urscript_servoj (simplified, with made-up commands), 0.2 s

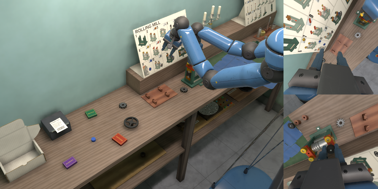R joints -19 50 54 0 -104 -145, 663 -13 180, 0 0 -100, 27 96 0, 25. L joints -4 43 90 0 -111 -69, 695 177 317, 39 -2 -92, -88 -30 -36, 44. Torso joints 757. Base. Camera -272 1177 1224, 57 -48 -67, -64 -77 1
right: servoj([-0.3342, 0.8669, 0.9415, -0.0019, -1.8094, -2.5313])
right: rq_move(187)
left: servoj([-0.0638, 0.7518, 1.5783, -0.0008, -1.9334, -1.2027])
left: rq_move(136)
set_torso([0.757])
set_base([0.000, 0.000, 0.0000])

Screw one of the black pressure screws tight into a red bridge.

right: servoj([-0.3331, 0.8644, 0.9490, -0.0013, -1.8151, -2.0786])
right: rq_move(203)
set_base([0.000, 0.000, -0.0001])
